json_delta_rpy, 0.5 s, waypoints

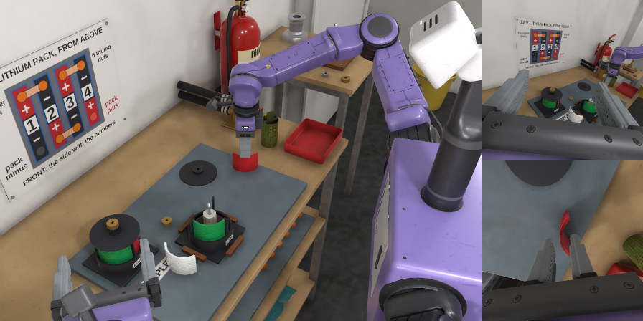R 478 -322 93, 0 0 -100, 25 -97 0, 24. L 508 304 365, 52 -85 -7, -85 -52 0, 94. Base. Camera 234 631 849, 20 -75 -63, -97 -26 0

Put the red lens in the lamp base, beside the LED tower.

{"right": {"position": {"x": 0.3, "y": -0.1, "z": -31.4}, "rotation": {"roll": 0.0, "pitch": 0.0, "yaw": -0.1}}, "left": {"position": {"x": -0.1, "y": 0.1, "z": 0.0}}}
